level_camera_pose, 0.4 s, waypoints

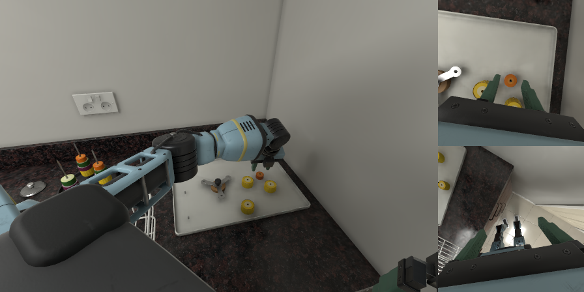R 236 268 55, 11 98 16, 82 0 -57, 110. L 162 494 584, -3 94 35, 99 -1 10, 46. Base. Head 35 34. Camera 554, 0 56 83, 100 0 0
R559567264511598516582500443110 L541624396497594535599499510046 B500500500 E500500

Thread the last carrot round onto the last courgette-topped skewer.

L541634395
